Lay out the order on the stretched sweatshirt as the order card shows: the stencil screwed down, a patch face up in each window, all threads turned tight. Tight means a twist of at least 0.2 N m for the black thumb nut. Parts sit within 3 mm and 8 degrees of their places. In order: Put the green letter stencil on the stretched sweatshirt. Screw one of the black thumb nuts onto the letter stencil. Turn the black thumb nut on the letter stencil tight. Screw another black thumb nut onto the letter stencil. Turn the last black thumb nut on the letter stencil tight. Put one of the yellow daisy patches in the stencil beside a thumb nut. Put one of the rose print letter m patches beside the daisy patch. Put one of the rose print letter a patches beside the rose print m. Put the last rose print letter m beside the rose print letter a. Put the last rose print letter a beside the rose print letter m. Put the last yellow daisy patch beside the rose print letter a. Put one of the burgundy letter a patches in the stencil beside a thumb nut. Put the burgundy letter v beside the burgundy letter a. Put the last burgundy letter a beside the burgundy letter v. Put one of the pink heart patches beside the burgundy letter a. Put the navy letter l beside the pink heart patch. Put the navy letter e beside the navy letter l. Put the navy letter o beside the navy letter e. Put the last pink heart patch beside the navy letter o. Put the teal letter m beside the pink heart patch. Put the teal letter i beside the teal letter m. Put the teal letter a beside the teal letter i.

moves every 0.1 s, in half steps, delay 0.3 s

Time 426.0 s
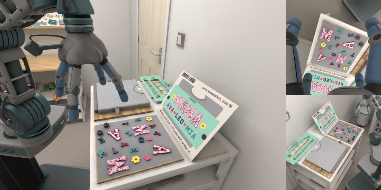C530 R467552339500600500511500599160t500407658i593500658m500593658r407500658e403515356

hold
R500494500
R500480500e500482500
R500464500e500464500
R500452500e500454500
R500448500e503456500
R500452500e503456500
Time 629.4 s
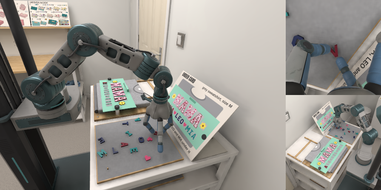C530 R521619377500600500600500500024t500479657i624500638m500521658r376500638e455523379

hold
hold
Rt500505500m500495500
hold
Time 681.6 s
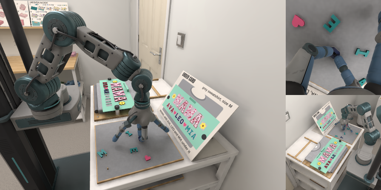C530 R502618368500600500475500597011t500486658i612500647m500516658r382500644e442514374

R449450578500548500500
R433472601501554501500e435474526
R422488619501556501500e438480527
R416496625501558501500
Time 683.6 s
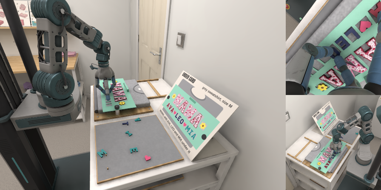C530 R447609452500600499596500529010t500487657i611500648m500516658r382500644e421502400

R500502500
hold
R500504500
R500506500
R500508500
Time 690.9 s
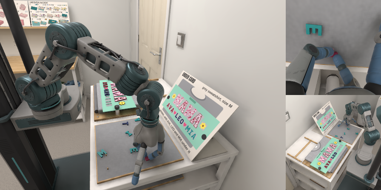C530 R509620345500600500593500462004t500488658i616500645m500512658r384500645e448521364

R484432528500510500500
R469434549500518500500
R452450578500524500500
R440470603500528500500
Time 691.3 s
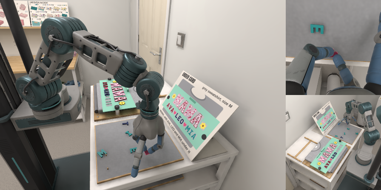C530 R508611347500600500592500460004t500488658i614500646m500512658r388500647e445518366

R430488620501530501500e431464540
R424496628501530501500e433472536
R420500629501528501500
R422500632501528501500
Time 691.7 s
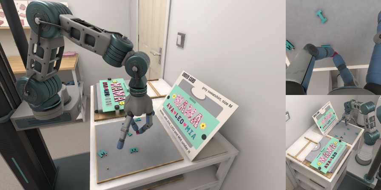C530 R498602365501600499583499444004t500488658i612500647m500512658r388500647e434508373

R424500633503528503500
R422500632503530503500
R421502631503530503500
R422502632501528501500
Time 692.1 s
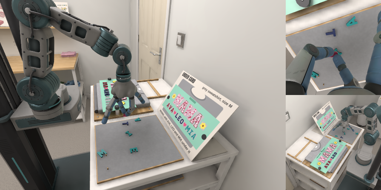C530 R483602389501600499571498430004t500488658i612500647m500512658r388500647e420502381

R424500631501528501500
R424500628501528501500
R430508614503528503500
R444518593503526503500
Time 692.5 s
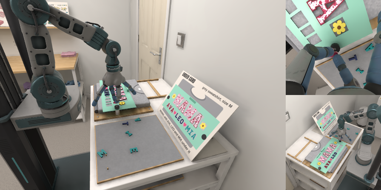C530 R466602420501600499552499415004t500488658i612500647m500512658r388500647e413500385

R460526566501522501500e519506539
R477530540501514501500
R488526519
R497520508503502500500
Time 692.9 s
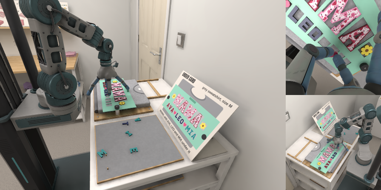C530 R453604441500600499534499406004t500488658i612500647m500512658r388500647e418500390

R500512503
hold
hold
hold
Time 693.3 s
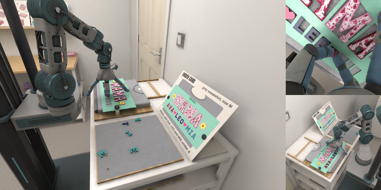C530 R450609445500600500529500404004t500488658i612500647m500512658r388500647e420501395

R501502499
R501506499500498500500
R501506499
R500506500
R500506500
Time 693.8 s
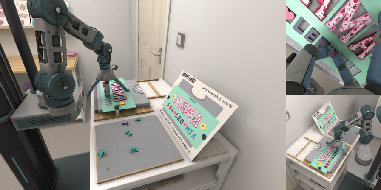C530 R451610445500600500529500404004t500488658i612500647m500512658r388500647e420501396

R500506500
R500504500
hold
hold
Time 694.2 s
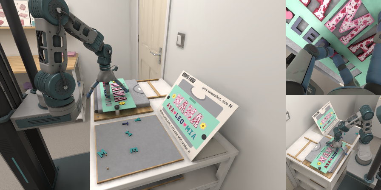C530 R451611445500600500530500405004t500488658i612500647m500512658r388500647e421502396

Rt500503499m500495498r499500500
Rt500500499i505500496m500499499r494500496
Rt500496500i510500492m500504500r491500493
Rt500495500i511500491m500506500r490500491
Rt500494500m500507500
hold
Rt500498500r499500500
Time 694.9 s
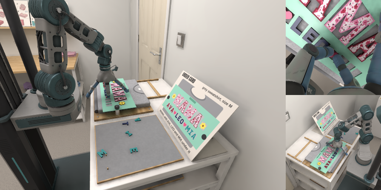C530 R451611445500600500530500405005t500488657i616500644m500512657r383500644e421502397

Rm500500501r501500501
R500498500m500499500r499500500
Rm500499500
R500492500t500500501
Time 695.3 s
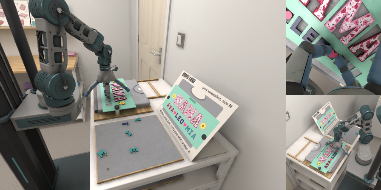C530 R451612445500600500530500405017t500483657i624500638m500518657r376500638e421502397

R500484500
R502478493500494500500t500501500
R504478480500482500500
R508476455500462500500
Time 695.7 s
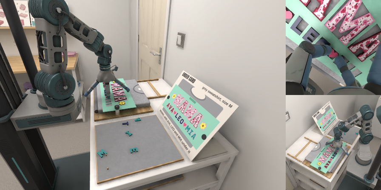C530 R451611445500600500530500405017t500482657i624500638m500518658r376500638e421502396

R511470426499442501500
R515472397499428501500
R521484374500422500500
R523494358499422499500
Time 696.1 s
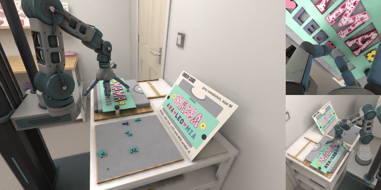C530 R452606440500600500543500410016t500483658i624500638m500518657r376500638e417501391

R523498352497422500500
R523500352497422500500
R523502352497422500500
R525502351497422500500
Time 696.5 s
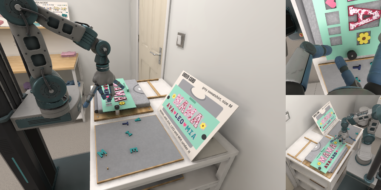C530 R455602415500600501584500446016t500483658i624500638m500518657r376500638e404501379

R525500351497422500500
R524508357499422499500e525504477
R523520364499424499500
R519530381496428498500
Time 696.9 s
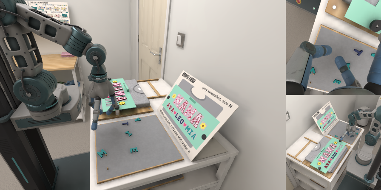C530 R459602388500600501600500493016t500483658i624500638m500518657r376500638e398500377

R519534408496432498500
R512532441496448498500
R504524469499472499500
R503514489499490499500
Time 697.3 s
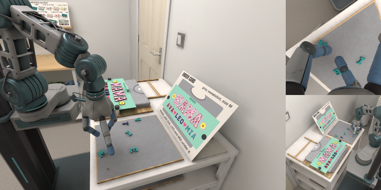C530 R464605356499600501584500554016t500483657i624500638m500518657r376500638e405502371

hold
hold
hold
R497508506
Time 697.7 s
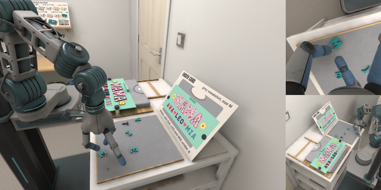C530 R465610347500600501568500573016t500483657i624500638m500518657r376500638e410504368

R491518508
R488530511500498500500
R490536509
R494536505
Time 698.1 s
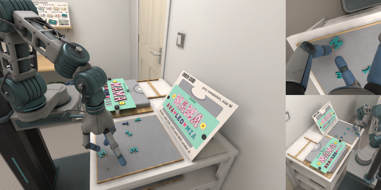C530 R465611348500600500568500573016t500483657i624500638m500518657r376500638e410504368

R497528503
R499518501
R500510500
hold
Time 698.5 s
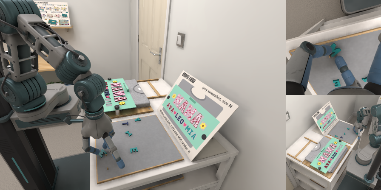C530 R463617349500600500567500574016t500483657i624500638m500518657r376500638e412505367

hold
hold
Rt500505500m500495500
hold
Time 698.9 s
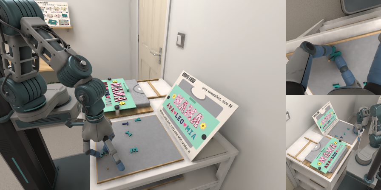C530 R463621349500600500568500574016t500483657i624500638m500518657r376500638e414506367

Rt500505500m500495500
Rt500506500m500494500
Rt500506500m500494500
Rt500502498m500497498
Rt500503497i496500504m500494496r503500503
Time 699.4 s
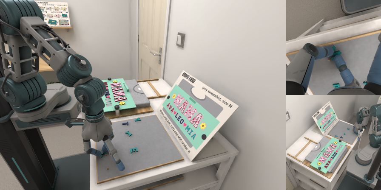C530 R463620349500600500568500574007t500488658i624500638m500513658r376500638e414506367

Ri494500505r505500504
Ri493500506r505500505
Ri495500504r505500504
R500502500i494500504r506500505
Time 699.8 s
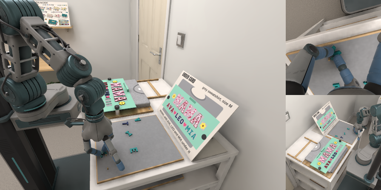C530 R463620349500600500568500574006t500488658i623500639m500513658r376500638e414506367

hold
R500494500i496500503
R500482500
R500464503500504500500
